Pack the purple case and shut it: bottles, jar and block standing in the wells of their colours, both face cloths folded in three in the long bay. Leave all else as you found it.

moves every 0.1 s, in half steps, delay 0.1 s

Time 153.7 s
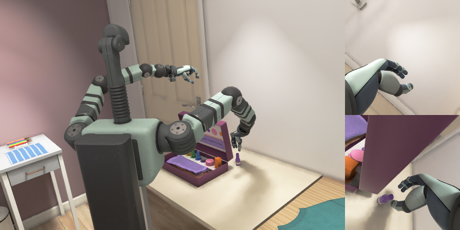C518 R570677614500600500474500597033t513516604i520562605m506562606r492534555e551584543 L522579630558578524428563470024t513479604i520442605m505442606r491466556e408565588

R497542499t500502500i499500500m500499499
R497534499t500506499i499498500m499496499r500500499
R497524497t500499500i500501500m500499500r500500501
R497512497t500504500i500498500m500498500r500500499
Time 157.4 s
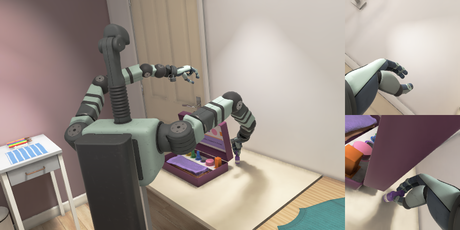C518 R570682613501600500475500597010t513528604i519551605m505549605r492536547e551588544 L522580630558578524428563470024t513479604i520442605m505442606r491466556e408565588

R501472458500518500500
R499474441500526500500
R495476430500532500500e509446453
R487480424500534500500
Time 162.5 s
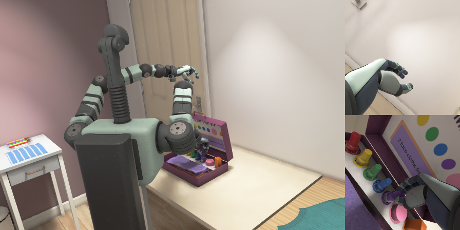C518 R523682624504600500570497571009t512528604i519551605m504549605r492536547e503577566 L522580630558578524428563470024t513479604i520442605m505442606r491466556e409564588

R497510497
R497510499
R499510498
R499510498
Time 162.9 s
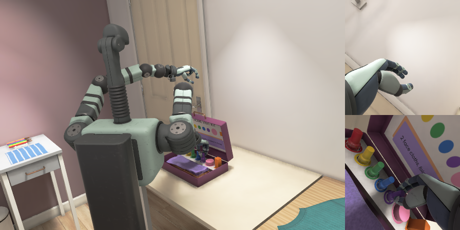C518 R523685624504600500570497571009t512528604i519551605m504549605r492536547e503580567 L522580630558578524428563470024t513479604i520442605m505442606r491466556e409564588

R499508498t501512496m500492496
R499504498
R499498496
hold
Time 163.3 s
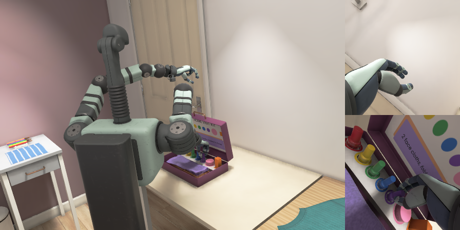C518 R523685624504600500570497571009t512528604i519551605m505549605r492536547e503580567 L522579630558578524428563470024t513479604i520442605m505442606r491466556e409565588

R499498498
hold
hold
hold
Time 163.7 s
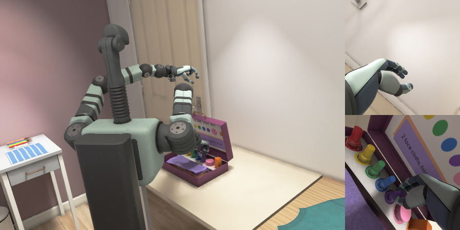C518 R523685624504600500570497571009t512528604i519551605m505549605r492536547e503580567 L522580630558578524428563470024t513479604i520442605m505442606r491466556e409565588

Rt500506498i500497499m500496498
Rt499500500i500499500m500499500
Rt500499500i500501500m500501500
Rm500501500
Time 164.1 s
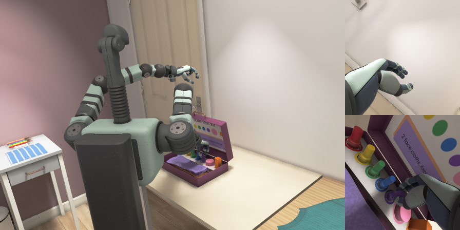C518 R523685624504600500570497571012t512526604i520552605m505550605r492536547e503580567 L522580630558578524428563470024t513479604i520442605m505442606r491466556e409564588

Ri500502500m500501500
Rt500499500m500501500
Rt500495500i500505500m500506500
Ri500505500m500508500r500499504
Rm500506500
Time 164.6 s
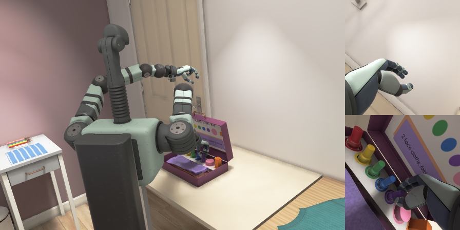C518 R523685624504600500570497571019t512523604i520556605m505554605r492536547e503580567 L522580630558578524428563470024t513479604i520442605m505442606r491466556e409564588

Ri500501500m501502500r500499504
R499492498r500499504 L499510496
R499478498r500499504 L499532496
R499464496r500499504 L499562498
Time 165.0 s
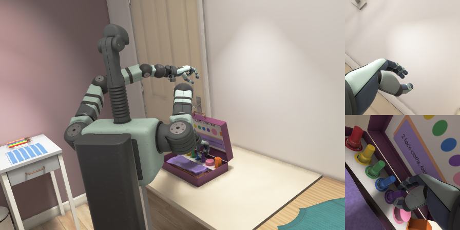C518 R523684624504600500570497571024t512521604i520558605m505558605r492535552e503579567 L522581630558578524428563471024t513479604i520442605m505442606r491466556e408566588

R500454494 L499590498
R502456476498496501500 L498606501
R506464449498490501500 L497610503e499560530
R511476420501486502500 L498594501
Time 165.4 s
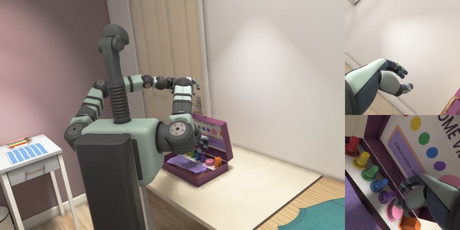C518 R524677622504600500570497572024t512521604i520558605m506558605r492534555e504572564 L522598630558578524428563471024t513479604i520442605m505442606r491466556e407572592

R519486399501484502500 L499572498
R526492388501482502500 L501542496
R532492388499480503500 L501516496
R543490397499478503500
